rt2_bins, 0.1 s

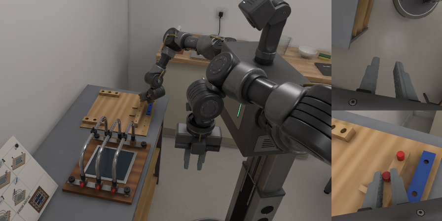R 362 -669 71, 25 -72 -65, -95 -33 0, 13. L 351 289 487, 0 0 -100, -97 24 0, 24. Base. Camera 561 814 1054, -18 -79 -58, -98 18 7

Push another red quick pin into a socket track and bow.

0 129 130 138 132 129 126 255 128 128 128 128 128 128 199 128 128 128
